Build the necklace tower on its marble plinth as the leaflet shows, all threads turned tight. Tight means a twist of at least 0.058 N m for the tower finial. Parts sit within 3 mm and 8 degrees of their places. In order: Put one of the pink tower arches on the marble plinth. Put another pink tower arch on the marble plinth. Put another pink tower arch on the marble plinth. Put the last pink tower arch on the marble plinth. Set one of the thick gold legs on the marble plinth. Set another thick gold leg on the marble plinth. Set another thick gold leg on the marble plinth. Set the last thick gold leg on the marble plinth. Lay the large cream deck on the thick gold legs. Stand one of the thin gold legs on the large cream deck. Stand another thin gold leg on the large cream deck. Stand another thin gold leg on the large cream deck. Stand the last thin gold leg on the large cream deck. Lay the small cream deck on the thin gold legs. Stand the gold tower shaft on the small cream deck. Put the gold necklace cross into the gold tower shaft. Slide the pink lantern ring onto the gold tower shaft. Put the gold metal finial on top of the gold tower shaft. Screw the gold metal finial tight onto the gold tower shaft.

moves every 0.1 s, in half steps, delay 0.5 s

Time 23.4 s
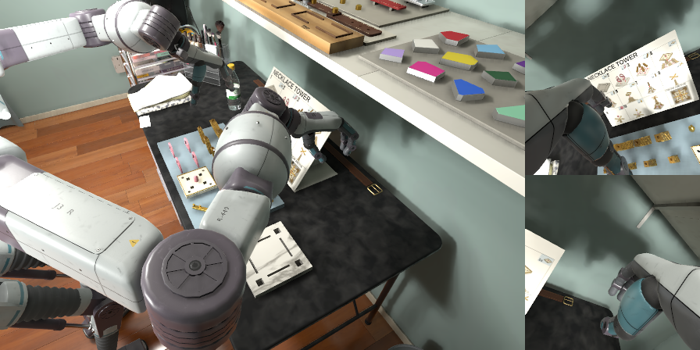C544 R543636411539592500590462519044t521526653i530591654m506591654e478589291 L456623470501600500425500434119t522514652i530370654m506370654e349591527

R502500545e514502544 B486488498
R504500545e513504540 B486488498
R503500543500498500500 B486489498
R505500540 B486489497
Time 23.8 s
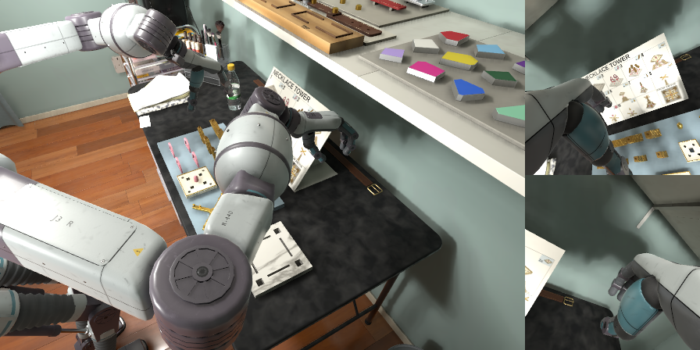C544 R543637411539592500590462519044t521526653i530591654m506591654e479591291 L455624463501600500424500435119t522514652i530370654m506370654e349591522

R503498543 B487489498
R503498543 B487489498
R503500541500498500500 B488490498
R502500539 B488490498
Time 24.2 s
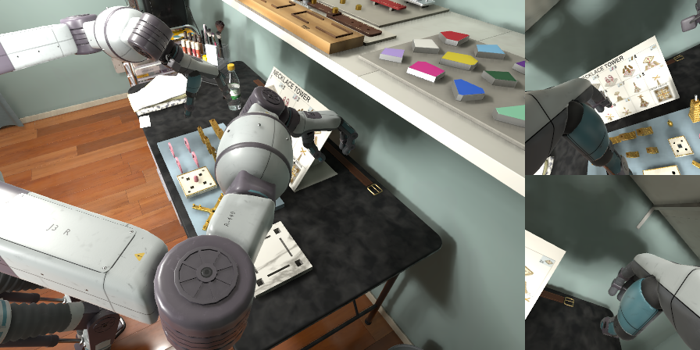C544 R543637412539592500590462519044t521526653i530591654m506591654e480592291 L455624454500600500424500435119t522514652i530370654m506370654e348591512

R504500536 B488490498
R502498537 B488491498
R503498532 B489491498
R503498532e504498532 B490492498
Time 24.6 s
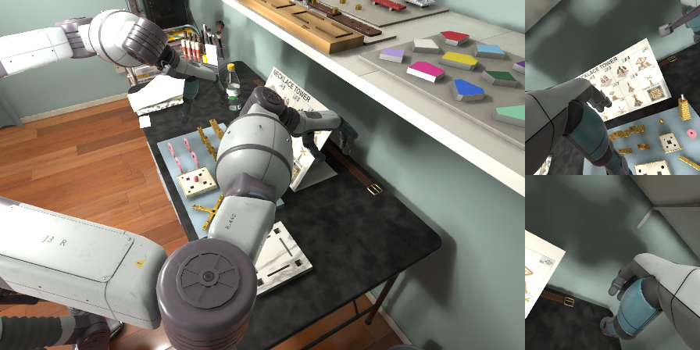C544 R543637412539592501590462519044t521526653i530591654m506591654e481594291 L454624446501600500424500436119t522514652i530370654m506370654e348591505

R504500532e504498530 B490492499
R504502530499498498500e503500528 B491493499
R499502527e503504526 B491493499
R502500524e503498520 B492493498
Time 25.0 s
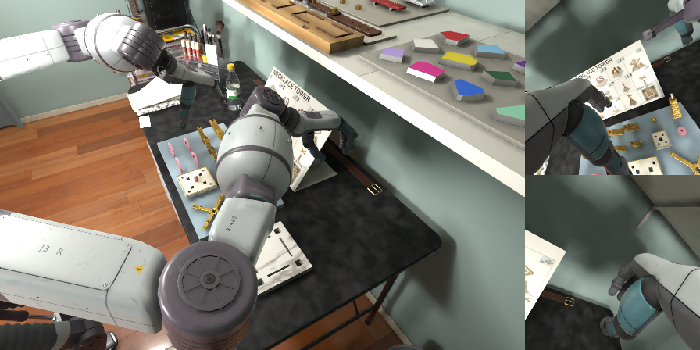C544 R543637412539592500590462519044t521526653i530591654m506591654e480595291 L454623439501600500423500436119t522514652i530370654m506370654e348591499

R502500524e502502524 B492493498
R501500520e501502520 B493494499
R501500518 B494495499
R501500518 B495496499
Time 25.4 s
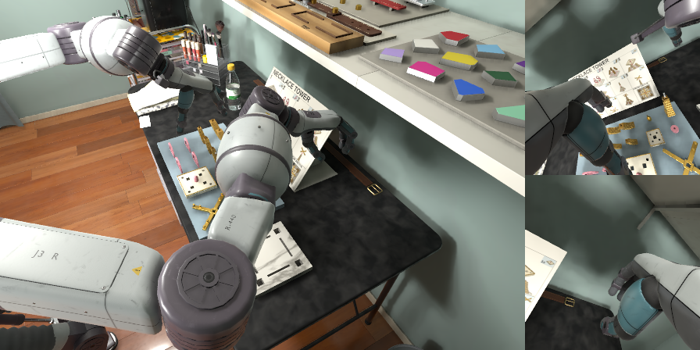C544 R543637412539592500590461520044t521526653i530591654m506591654e480595292 L453624434500600500423500436119t522514652i530370654m506370654e347591495

R500502516 B495496499
R502500514 B496497500
R503500510 B496497500
R502500508
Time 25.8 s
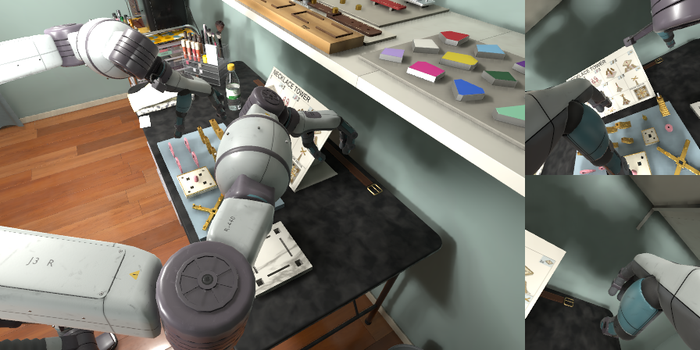C544 R543636412539592500590461519044t521526653i530591654m506591654e480595292 L453623430501600500423500437119t522514652i530370654m506370654e347591491

R500500506 B498498499
R499500504
hold
hold
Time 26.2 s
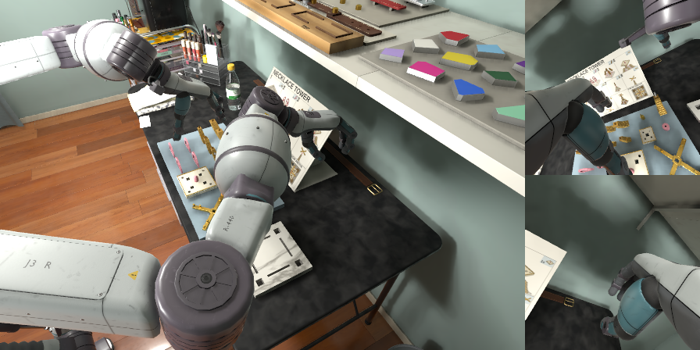C544 R543637412540592500590461519044t521526653i530591654m506591654e479595292 L452624428501600500423500437119t522514652i530370654m506370654e347591489

hold
R500502500 L500502500
R500514500e493560504 L500514500e506556490
R500536500e482626509 L499532498e513618480
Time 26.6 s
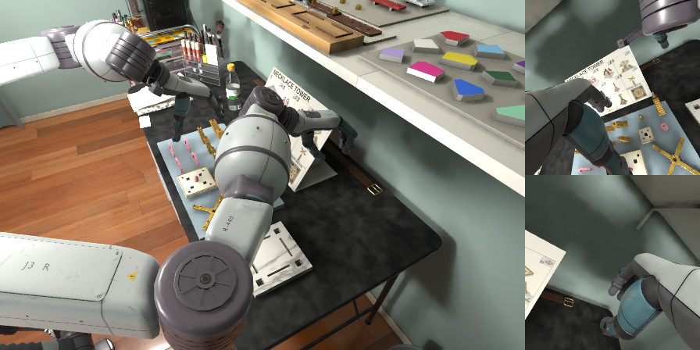C544 R543637412540592500590461519044t521526653i530591654m506591654e479596292 L452624427501600500422500437119t522514652i530370654m506370654e347591488

R499562498499500502500e473670516 L499556498499500502500e519660470
R504562499e466670522 L504560499e519660464
R502554499e466654526 L502556499e519644462
R499544498e467636530 L499546498e517626464
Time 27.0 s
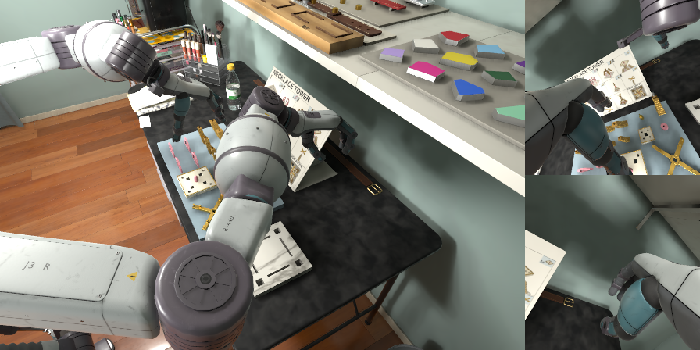C544 R543637412540592500590461519045t521526653i530591654m506591654e479598292 L452624427501600500423501437119t522514652i530370654m506370654e348593487

R501536498e465626532 L498540499e519616462
R501532498499502496500e461624540 L499534498502502499500e521612457
R502520499e459618548 L501524498e527602455
Re464584543 L502508499502500499500e523568463
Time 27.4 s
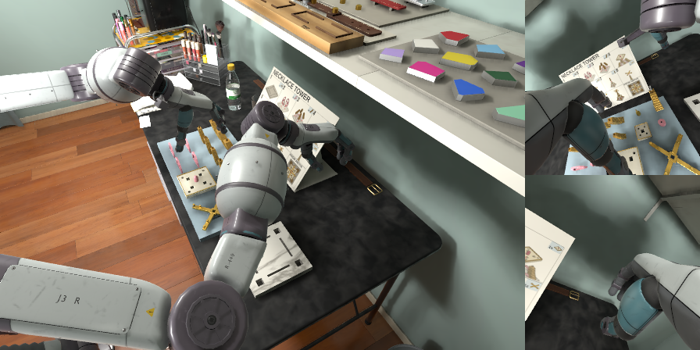C544 R543648412538593500591463520045t521526653i530591654m506591654e474624295 L453634427500600498423499437119t522514652i530370654m506370654e350618483

Le513528480
hold
hold
R500502500
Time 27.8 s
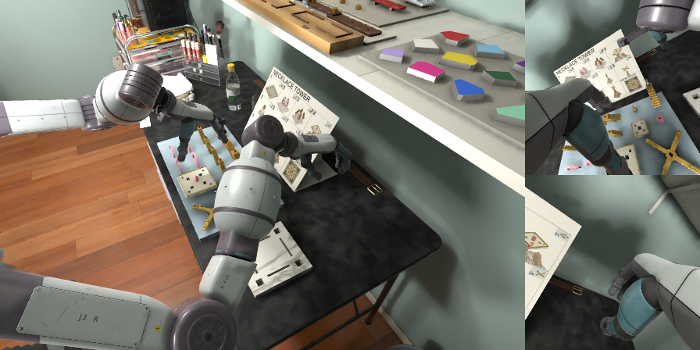C544 R543656412539592500590462519045t521526653i530591654m506591654e465656303 L452642427500600499422499437119t522514652i530370654m506370654e355647473

R502502499
R500498485506502500500
R501494466513502501500
R502490446519504503500
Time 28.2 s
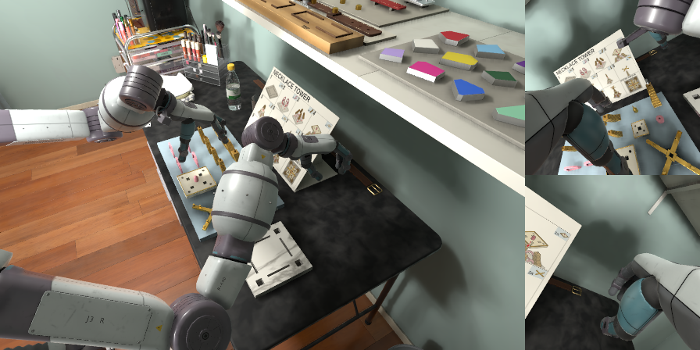C544 R543655412539592500590461519045t521526653i530591654m506591654e463660307 L452642427501600499422500437119t522514652i530370654m506370654e356651470

R503486433524506504500
R503486427526506505500
R502486423526506505500
R502486423526506505500
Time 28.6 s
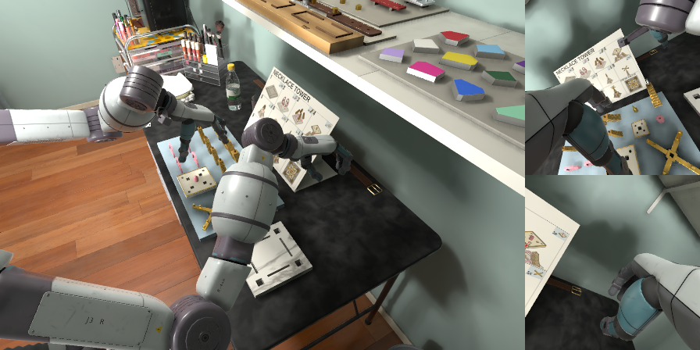C544 R543655411539592502590461517045t521526653i530591654m506591654e463661306 L453642427500600499423500437119t522514652i530370654m506370654e356651470

R502486425526508503500
R501490435522506504500
R500492448518504504500
R500496469511502501500e489502468
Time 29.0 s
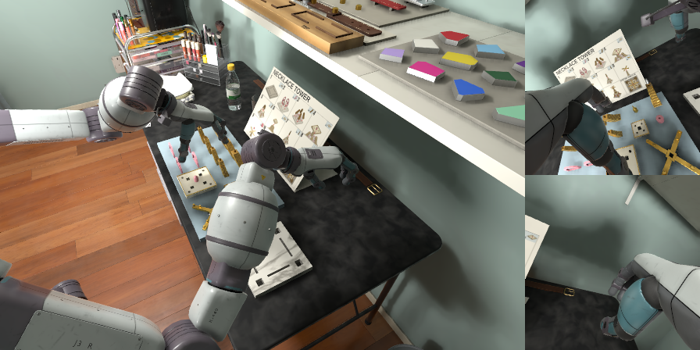C544 R543652396537591518592462506045t521526653i530591654m506591654e459665290 L452642427501600499422500437119t522514652i530370654m506370654e356651470

R500500485504502501500
hold
hold
R501500502
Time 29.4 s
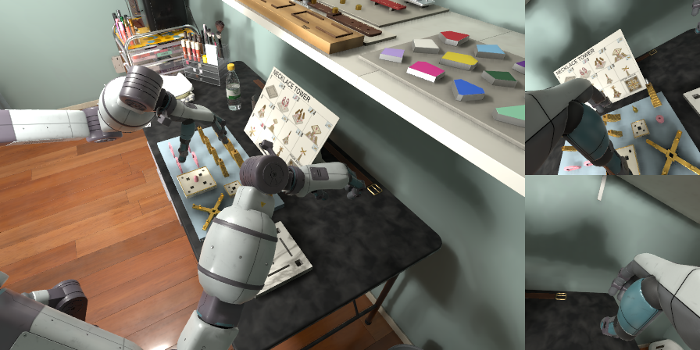C544 R543649384535589530593464497045t521526653i530591654m506591654e455668280 L452642427501600499422500437119t522514652i530370654m506370654e356651470

Re498506509
Re488522524
Re478538541
Re472544549
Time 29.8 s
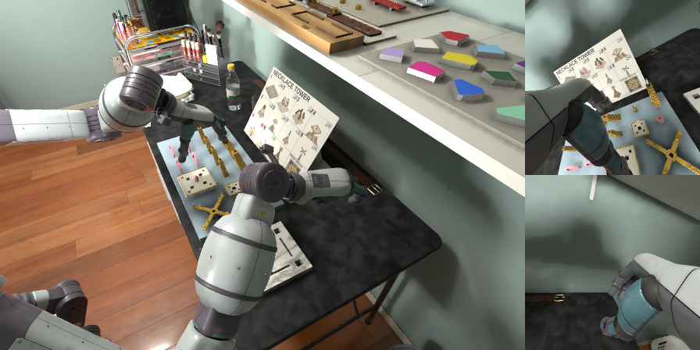C544 R543649382535588532593464495045t521526653i530591654m506591654e454669276 L452642427500600499422500437119t522514652i530370654m506370654e356651470

Re469542554
Re470540556
Re472534551
R500502500
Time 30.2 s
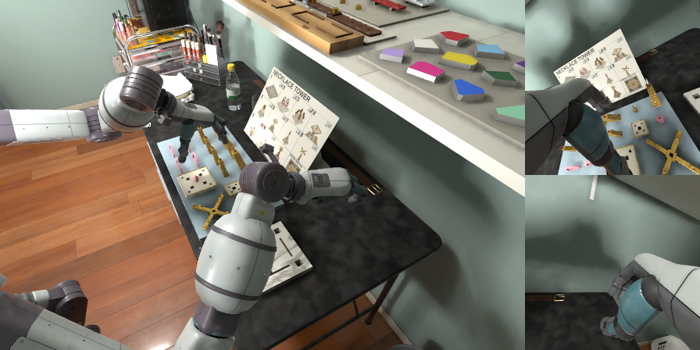C544 R544649382535588532593464495045t521526653i530591654m506591654e452672280 L452642427500600500422500437119t522514652i530370654m506370654e356651470

hold
hold
hold
hold
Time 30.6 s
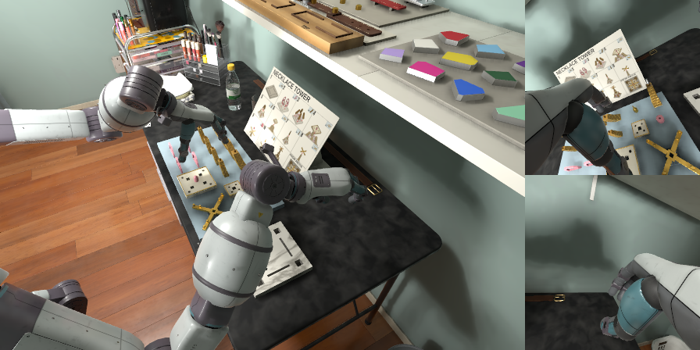C544 R543649382535588533593465495045t521526653i530591654m506591654e447679288 L452642427500600500422500437119t522514652i530370654m506370654e356651470

hold
hold
Li501500500m501500500
Li503500500m502500500
Li503500500m503500500
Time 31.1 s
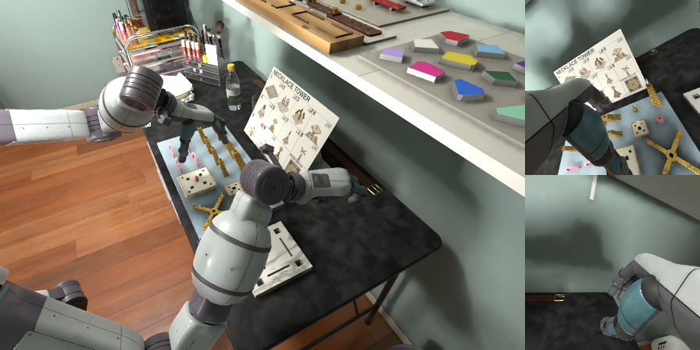C544 R544649382535588532593464495045t521526653i530591654m506591654e445681292 L452642427500600499422500437119t522514652i530370654m506370654e356651470

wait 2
Li501500500
hold
Li500501501
R499500490502502499500 L495496505t500497501i500506501m500504500e493490512
R500498477508502500500 L487490514500502500500t500493501i500510501m500507500e483472529
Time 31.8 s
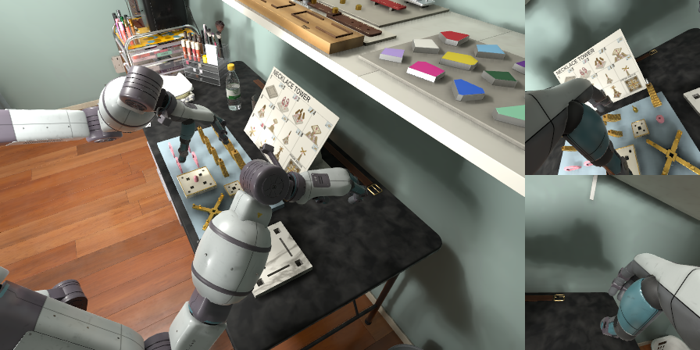C544 R544649382535588532593464495045t521526653i530591654m506591654e445681292 L452642427500600500422500437119t522514652i534371654m509370654e356651470

R498494461515504500500 L472498528500504500500t500490501i500510500m500510500e451454557
R497492451517506502500 L454520546500508500500t500490500i500506498m500510500e412442580
R497490443521506501500 L438546562500510500500t499490500i500506499m500511500e379458580
R495492437523506502500 L429564573498510501500t499490500i500507500m500511500e363492562
R497492428525508501500 L427572574498510501500t500489500i500509500m500511500e358516541
R498490422528510503500 L429572573498512501500t500489500i500510500m500511500e355520529
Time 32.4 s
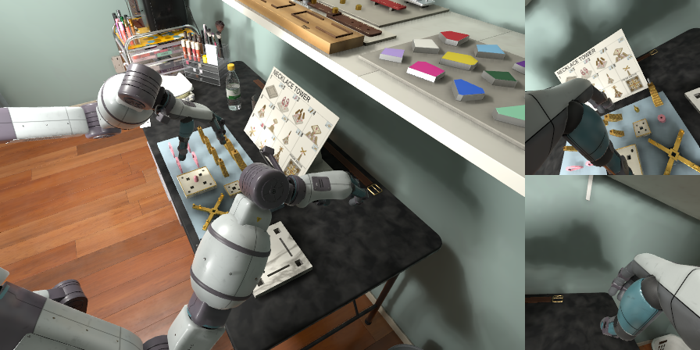C544 R544649378536586536593465492045t521526653i530591654m506591654e443683289 L450642429500600500422500438107t522506653i533382656m509377654e352646476

R498490416530510502500 L429574573498512501500t500489500i500511500m500511500e355512523
R495488412530510502500 L429576573500510500500t500490500i500511500m500511500
R495488412532510502500 L433576568500510500500t500490500i500511500m500510500e370516502
R497488412532510502500 L441574559499510498500t500491500i500511500m500510500e384516492
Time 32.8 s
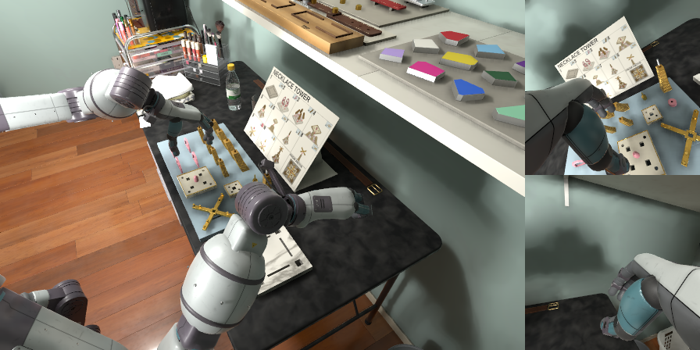C544 R543646366537580548593468482045t521526653i530591654m506591654e436687282 L437653443500600500417501444082t521494653i533391655m509391654e327642489

R497492412532510502500 L456568545t500491500i500511500m500511500e411512491
R496490410532510502500 L474554528500504500500t500491500i500511500m500511500e445504494
R497492414532510502500e457524503 L491534511t500490500i500505500m500505500
R498492416530510502500 Lt500492500i500505500m500505500
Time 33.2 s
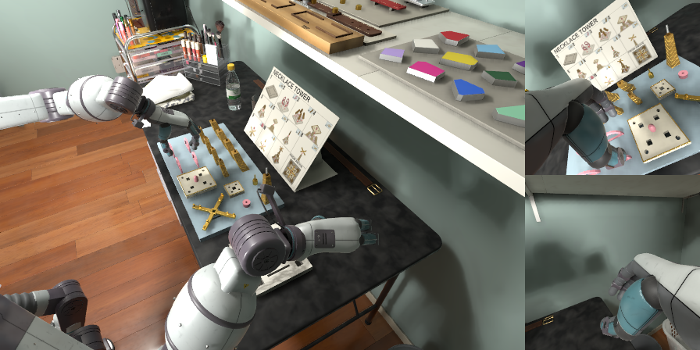C544 R542643349539569561592474470045t521526653i530591654m506591654e427692277 L423667457500600500413501450055t521481653i533405655m509405654e299645492

R496494422528510503500 L501504502t501497499i500504499m500503499
R497492428525508501500 Lt501487496i499510498m500510497
R497492435523508502500 Lt500499500i500501500m500501500
R498494440523508502500 Lt500496500i500501500m500501500
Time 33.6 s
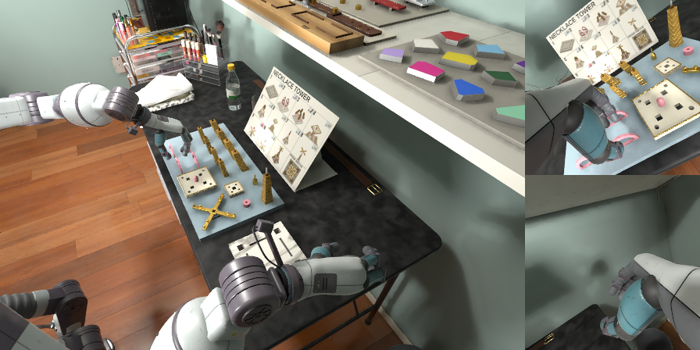C544 R541640332543554572590484459045t521526653i530591654m506591654e417697275 L417679464501600500411501454031t521469653i533418655m509417655e286646491

R497494451519506501500 Lt501489498i500504499m500504499
R498496461515504500500 Lt500502501i501497501m500498501
R499496473511504501500
Lt499509502
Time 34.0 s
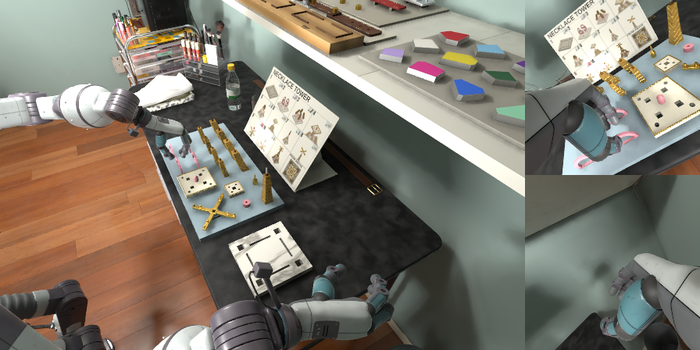C544 R541638317547540579587493452045t521526653i530591654m506591654e412700275 L417679464501600500411501454014t522459651i533425654m509424653e286646491

hold
R500500500 L500500500m500499500
hold
hold
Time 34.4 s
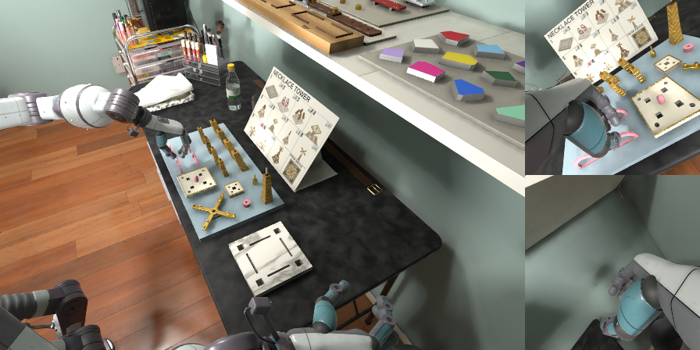C544 R540636309549532581586500448045t521526653i530591654m506591654e409701276 L417679464501600500411501454018t522460653i534422655m509422654e286646491

hold
hold
R500498500
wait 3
L498512501
L494524502t500498500i500503500m500502500
